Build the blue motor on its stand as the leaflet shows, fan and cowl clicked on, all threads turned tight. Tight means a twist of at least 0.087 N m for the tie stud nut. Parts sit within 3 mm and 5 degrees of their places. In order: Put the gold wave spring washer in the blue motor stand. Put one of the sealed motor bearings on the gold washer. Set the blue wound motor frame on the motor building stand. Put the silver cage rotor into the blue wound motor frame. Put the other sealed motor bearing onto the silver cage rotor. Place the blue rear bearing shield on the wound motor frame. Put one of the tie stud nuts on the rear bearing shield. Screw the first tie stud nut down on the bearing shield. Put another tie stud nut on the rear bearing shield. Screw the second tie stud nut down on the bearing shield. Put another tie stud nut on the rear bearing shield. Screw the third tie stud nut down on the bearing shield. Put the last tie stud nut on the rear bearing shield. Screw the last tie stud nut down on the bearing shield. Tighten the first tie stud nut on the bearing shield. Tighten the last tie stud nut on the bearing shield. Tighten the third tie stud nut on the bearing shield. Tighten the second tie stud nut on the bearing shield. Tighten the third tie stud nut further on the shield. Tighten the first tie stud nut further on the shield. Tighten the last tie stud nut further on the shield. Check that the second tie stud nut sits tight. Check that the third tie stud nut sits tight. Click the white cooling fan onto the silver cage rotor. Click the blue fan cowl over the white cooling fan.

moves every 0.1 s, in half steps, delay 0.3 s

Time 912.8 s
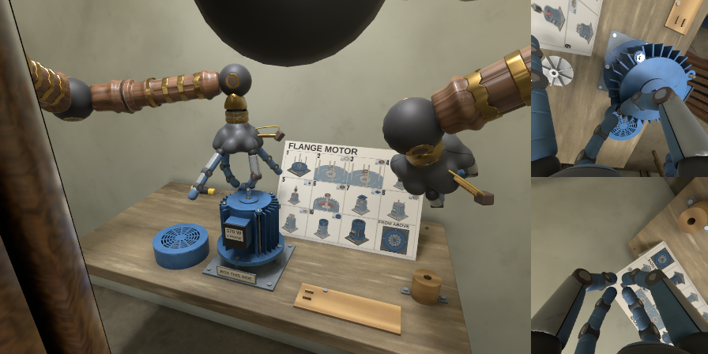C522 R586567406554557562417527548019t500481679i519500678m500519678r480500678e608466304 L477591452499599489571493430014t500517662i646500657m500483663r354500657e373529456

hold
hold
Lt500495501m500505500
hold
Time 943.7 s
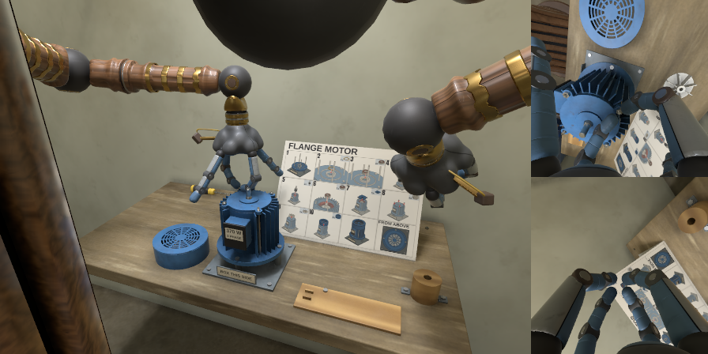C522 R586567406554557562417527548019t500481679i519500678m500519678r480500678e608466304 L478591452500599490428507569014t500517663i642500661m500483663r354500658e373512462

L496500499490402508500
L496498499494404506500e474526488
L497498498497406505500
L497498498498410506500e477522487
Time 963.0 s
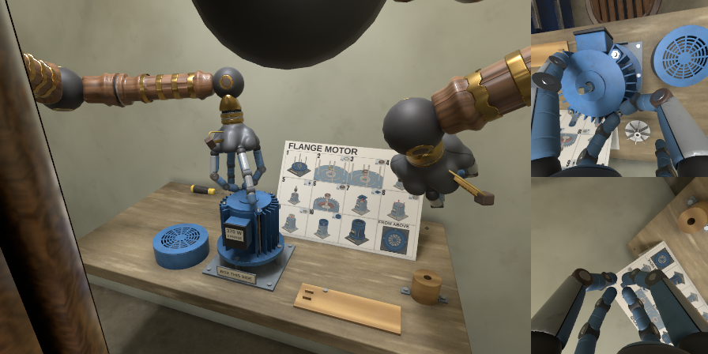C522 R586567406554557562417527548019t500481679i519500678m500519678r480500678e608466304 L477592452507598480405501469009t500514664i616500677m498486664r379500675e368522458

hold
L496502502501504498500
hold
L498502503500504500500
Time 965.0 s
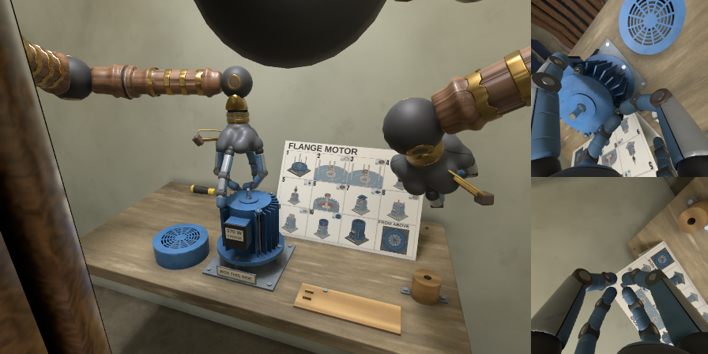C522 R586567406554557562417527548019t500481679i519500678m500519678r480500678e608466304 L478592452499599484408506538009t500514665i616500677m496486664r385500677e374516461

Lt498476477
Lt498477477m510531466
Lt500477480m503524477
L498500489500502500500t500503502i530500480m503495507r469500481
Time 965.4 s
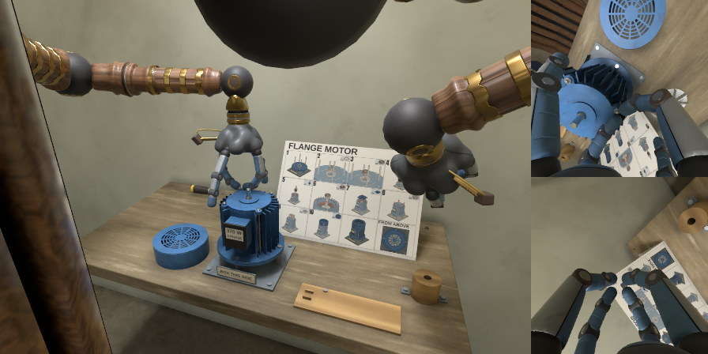C522 R586567406554557562417527548019t500481679i519500678m500519678r480500678e608466304 L478592453499599488418506557003t500512664i616500677m495489661r385500677e374514462

L498500489501514498500t500500501i530500481m503497504
L498502492502520497500t500490492i519500488m504510493r481500488
L497502493501514498500t500480482i497500502m504521479r501500501
Lt500477479i492500506m504525474r508500506
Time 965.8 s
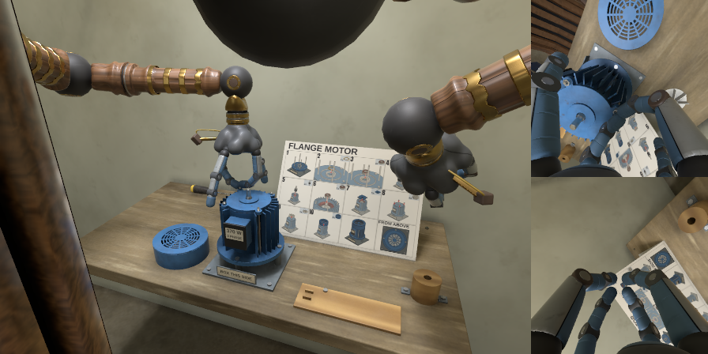C522 R585567406554557562417527548019t500481679i519500678m500519678r480500678e608466304 L477592453499599488418506558000t500510662i622500674m496496657r378500674e374514462

L497502493t500481483i492500506m504521480r508500506
L498498499t500485487i492500505m504517485r508500506
Lt500488490i492500505m504512489r508500505
L498500496t500492494i492500505m504507494r508500505
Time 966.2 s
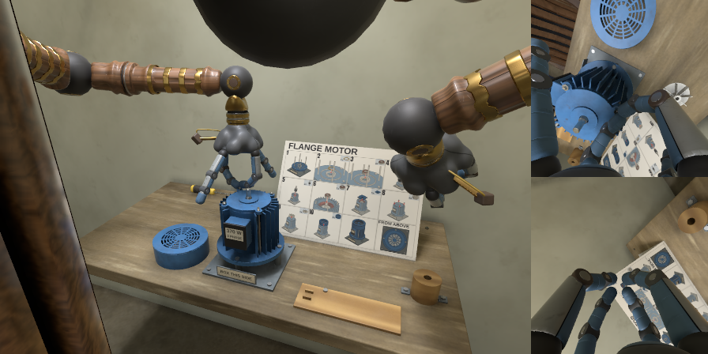C522 R586567406554557562417527548019t500481679i519500678m500519678r480500678e608466304 L477592453499599489425507565000t500510662i636500665m496497657r362500664e374514462

Lt500497496i492500505m504501498r508500505
Lt500501500i491500505m504496503r509500505
L498498499i492500504m504495503r505500503
Li498500500r498500499
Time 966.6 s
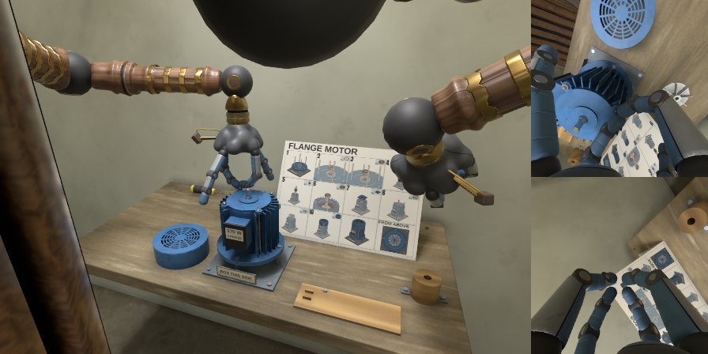C522 R586567406554557562417527548019t500481679i519500678m500519678r480500678e608466304 L477592453499599489425507565000t500510662i628500671m496496658r372500671e374514462

Li505500497r495500496
L495500497i509500495r493500495
Li508500496m502499501r493500496
Lt500502500i509500495m503496502r491500494
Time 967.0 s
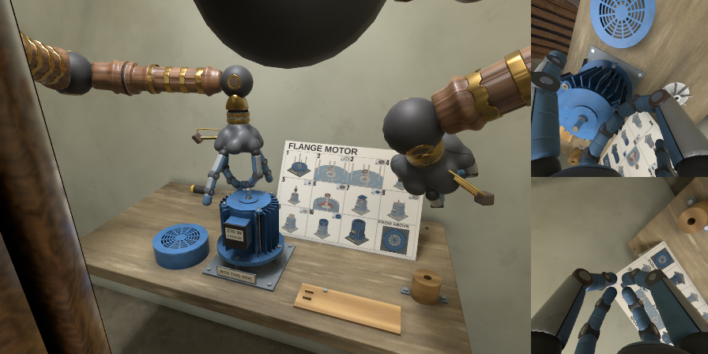C522 R586567406554557562417527548019t500481679i519500678m500519678r480500678e608466304 L478591453499599489425507565000t500511662i619500676m497493659r378500675e374514462

Lt500507500i514500491m503489503r488500491
Lt500511501i516500488m503485504r488500491
Li513500490m503486504r488500490
Lm502489504r493500494
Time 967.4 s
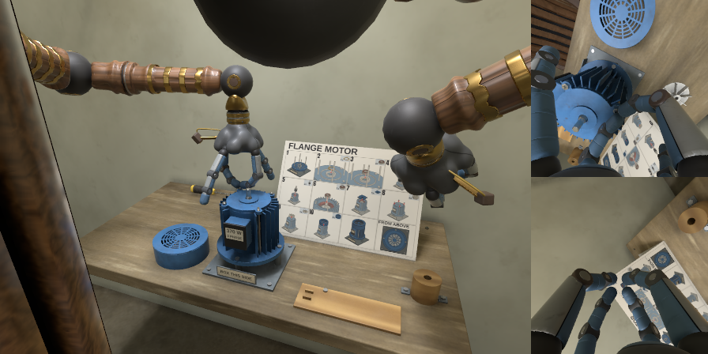C522 R586567406554557562417527548019t500481679i519500678m500519678r480500678e608466304 L478591453499599489425507565000t500511662i629500670m497493659r369500669e374514462

Lt500501500m500497501
Lr495500496
hold
Lr497500497
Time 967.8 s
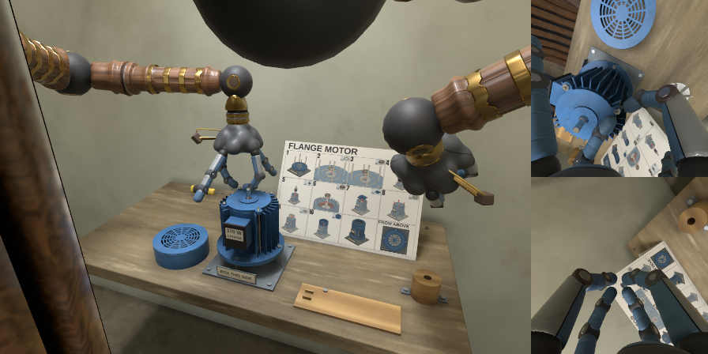C522 R586567406554557562417527548019t500481679i519500678m500519678r480500678e608466304 L477592453499599489425507565025t500522663i645500658m500478663r357500660e374514462

Lm500501500
L498498499500494500500t500497500m500503500
L498498496495458504500t500497498m500504497r501500501
L497498493491420511500t500499500m500501500r500500501e499522494
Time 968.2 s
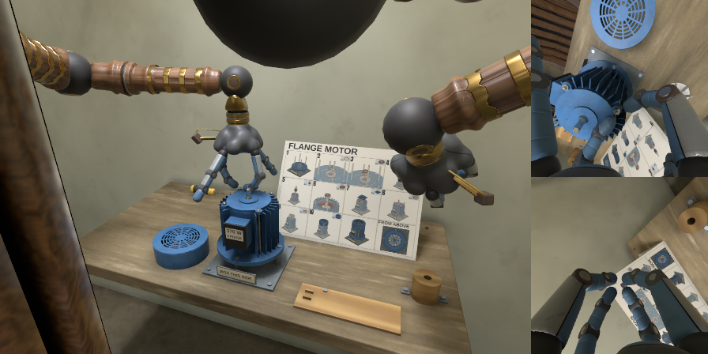C522 R586567406554557562417527548019t500481679i519500678m500519678r480500678e608466304 L477592453499599489425507565025t500522663i646500658m500477663r354500657e374514462

L497498493489404509500t500497498m500504497
L497498498490400508500t500491494i497500503m500514491r504500504e482530488
L494500498492420504500t500499501i500500499m500501501r501500500
L497498498496462502500t500499500i499500500m500502499r500500499
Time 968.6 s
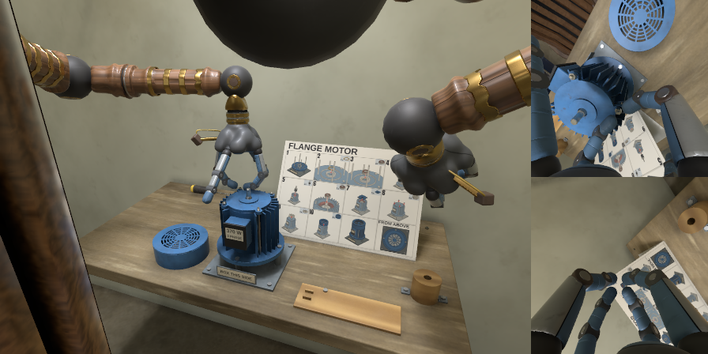C522 R586567406554557562417527548019t500481679i519500678m500519678r480500678e608466304 L477591452499599485408505539020t500520662i646500658m500480662r354500657e373517461

Lt500504504i502500498m500494505r497500497
hold
Lm500497503
Lt500496500m500503501
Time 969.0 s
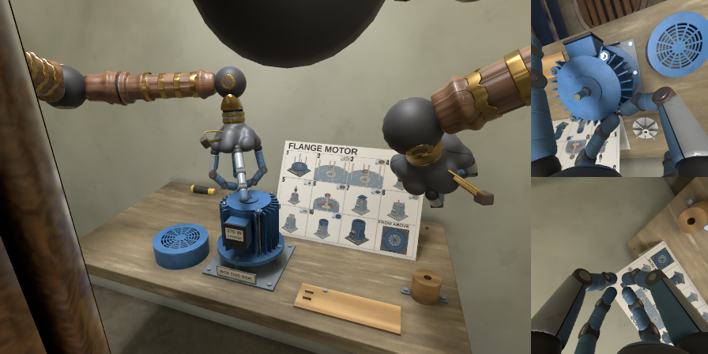C522 R585567406554557562417527548019t500481679i519500678m500519678r480500678e608466304 L477591452505598481401502484011t500516661i644500659m500486660r357500659e369522459

Lt500495500
Lt500495500m500505500
Lt500495500m500505500
Lt500500501m500505500
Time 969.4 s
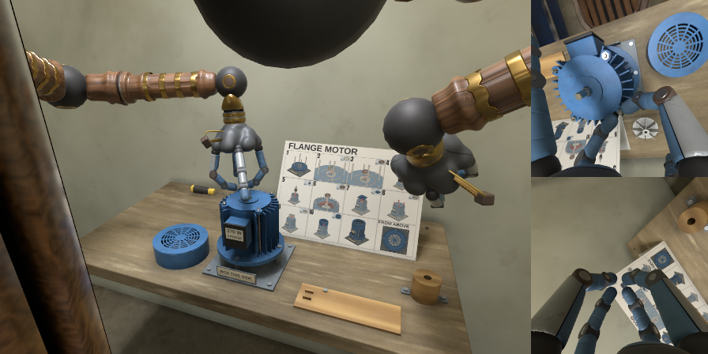C522 R586567406554557562417527548019t500481679i519500678m500519678r480500678e608466304 L478591452505598480401502485014t500517663i646500657m500483663r354500657e370522459

Lt500501500m500505500
Lt500496497i499500501m500505496r501500501
Li496500503r504500503
Lt500494497i495500504m500504496r505500504
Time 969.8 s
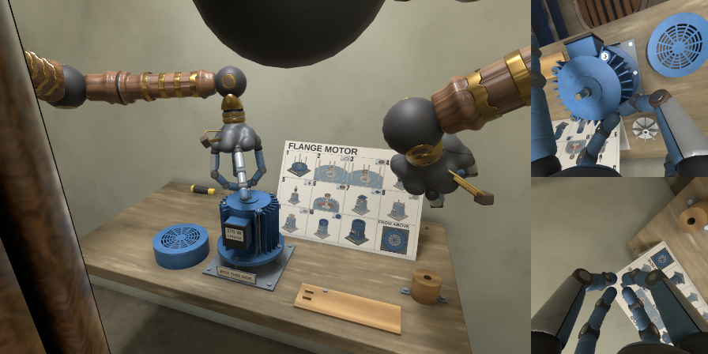C522 R586567406554557562417527548019t500481679i519500678m500519678r480500678e608466304 L477591452505598481401502485004t500512663i646500657m500488663r354500657e370521459

Li495500504r505500504
hold
Li498500502r502500502
L498502499500502500500
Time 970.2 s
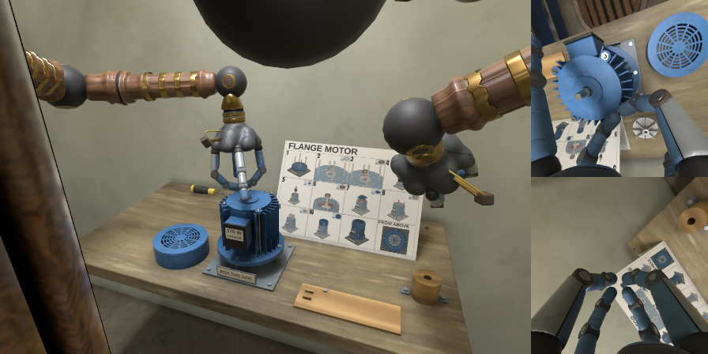C522 R586567406554557562417527548019t500481679i519500678m500519678r480500678e608466304 L477591452505598481401502485004t500512663i643500660m500489663r357500660e370521459

L498502499501504498500
L498502499501504498500
L498502499500504500500
hold
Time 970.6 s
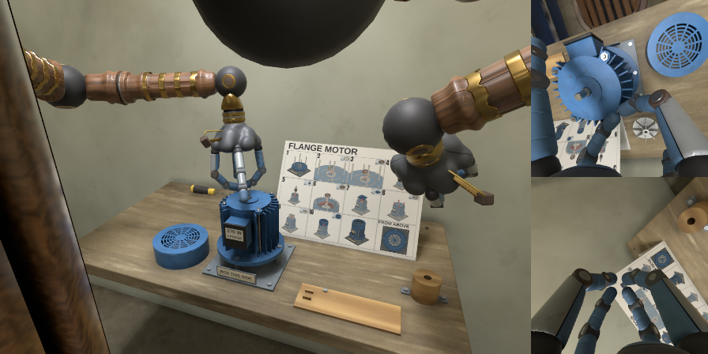C522 R586567406554557562417527548019t500481679i519500678m500519678r480500678e608466304 L477591452505598481401502486003t500512663i640500662m500489663r360500662e370521459

L498502499500502500500
L498502499500504500500
hold
L498502499501504498500
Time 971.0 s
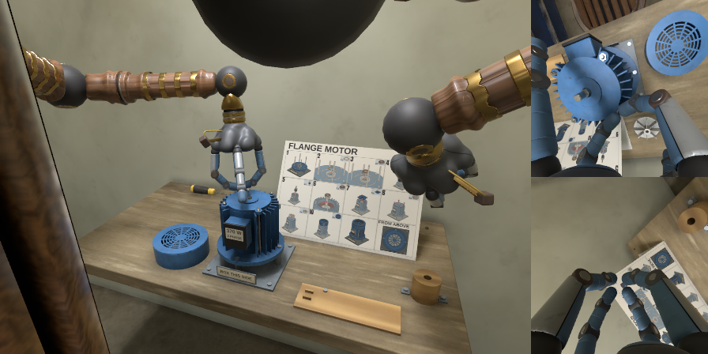C522 R586567406554557562417527548019t500481679i519500678m500519678r480500678e608466304 L477591452504598481401502488003t500512663i640500663m500489663r360500663e370521459

hold
L498502499500502500500
L500504500500504500500
hold
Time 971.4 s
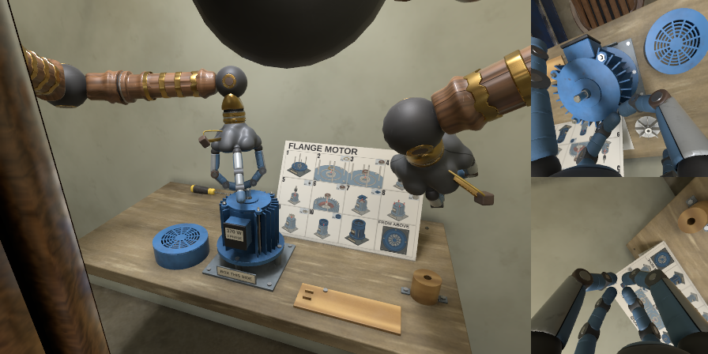C522 R586567406554557562417527548019t500481679i519500678m500519678r480500678e608466304 L477591452504598481400503491003t500512663i640500663m500489663r360500663e370521459

L498504499500502500500
L498504499500504500500
hold
L498504499501504498500
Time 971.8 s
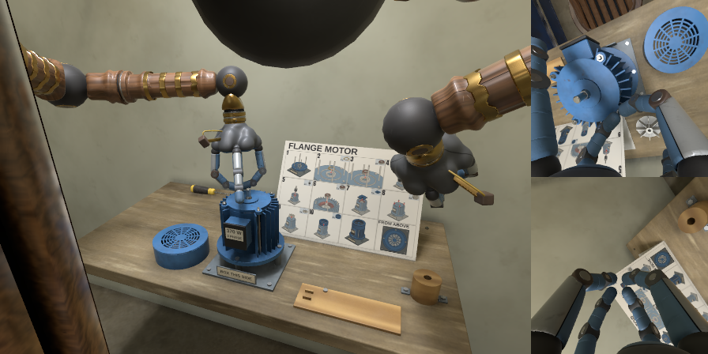C522 R586567406554557562417527548019t500481679i519500678m500519678r480500678e608466304 L477591452504598481400502493004t500512663i640500663m500489663r360500663e370521459

hold
L498504499500502500500
L500504500500502500500
L500504500500504500500
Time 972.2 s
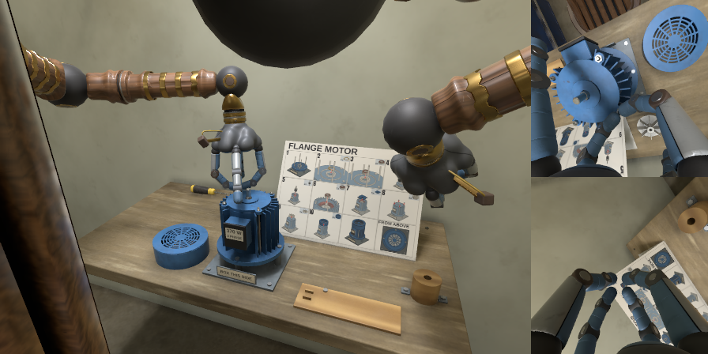C522 R586567406554557562417527548019t500481679i519500678m500519678r480500678e608466304 L477591452504598481400503496004t500512663i640500663m500489663r360500663e370521459

hold
L498504499500504500500
hold
L498504499500504500500
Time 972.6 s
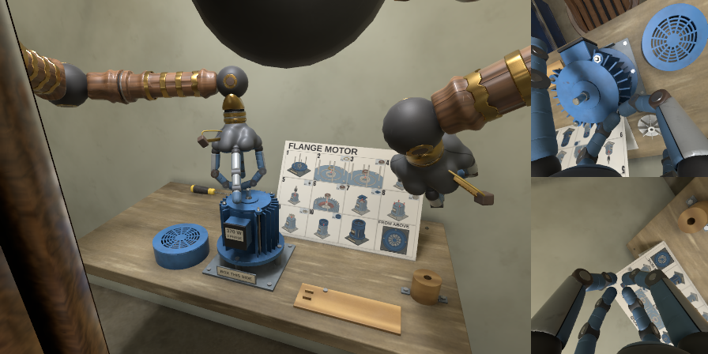C522 R586567406554557562417527548019t500481679i519500678m500519678r480500678e608466304 L477591452503598481400503498004t500512663i640500663m500489663r360500663e371521459

hold
L498504499501502498500
L498504499501504498500
hold
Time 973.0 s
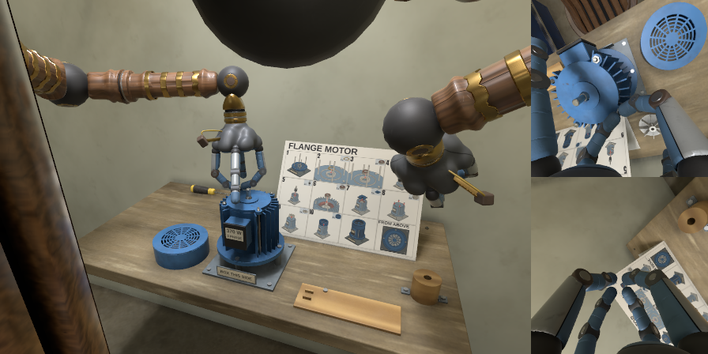C522 R586567406554557562417527548019t500481679i519500678m500519678r480500678e608466304 L477591452503598481400503500004t500512663i640500663m500489663r360500663e371520459

L500504500500502500500
L500504500500504500500
hold
L498504499500504500500
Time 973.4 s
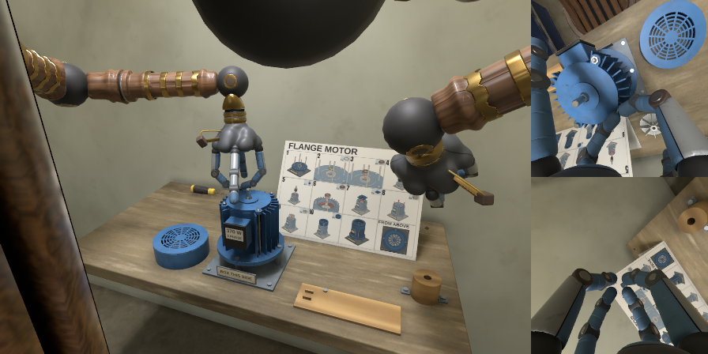C522 R586567406554557562417527548019t500481679i519500678m500519678r480500678e608466304 L477591452503598481400503502004t500511663i640500663m500489663r360500663e371520459

hold
L498504499501510498500e508494503
L498504499501522498500
L500504500504530498500
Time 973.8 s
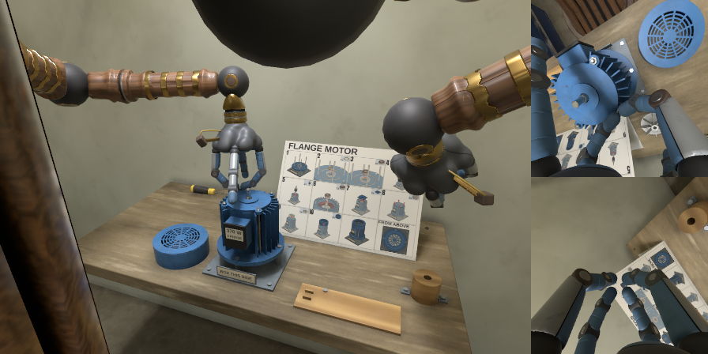C522 R586567406554557562417527548019t500481679i519500678m500519678r480500678e608466304 L477591452502598481400503505004t500511663i640500663m500488663r360500663e371520459

L501504498504532498500
L499504497504534498500
L499504497505534496500
L499504497505532496500
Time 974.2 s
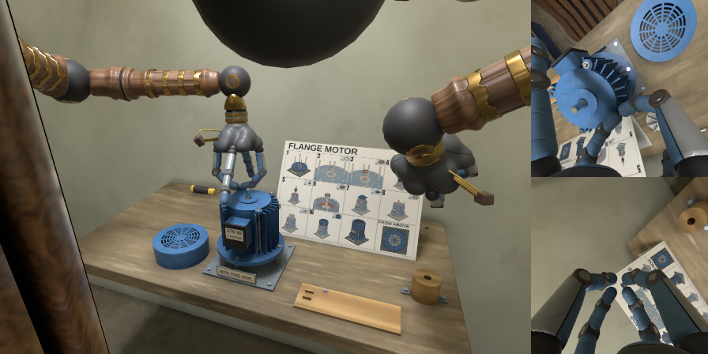C522 R586567406554557562417527548019t500481679i519500678m500519678r480500678e608466304 L477591452500599483402504522004t500511663i640500663m500488663r360500663e372518460

L499504497503532495500e507488504
L499504497503534495500
L499504497505534496500
L499504497505532496500
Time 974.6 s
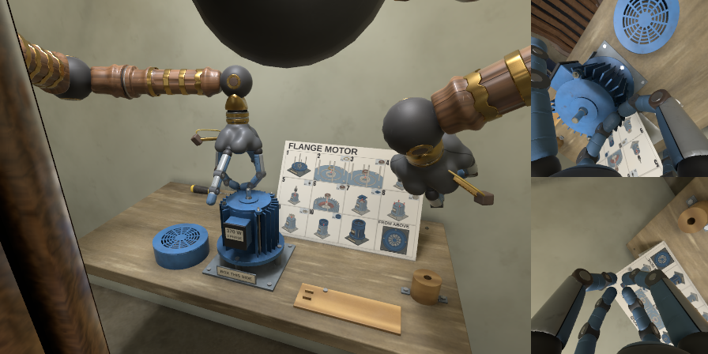C522 R586567406554557562417527548019t500481679i519500678m500519678r480500678e608466304 L477591452499599486411505545004t500511663i640500663m500488663r360500663e373517461

L499504497503532495500
L499504497503534495500
L499504497503534495500
L499502497503526495500
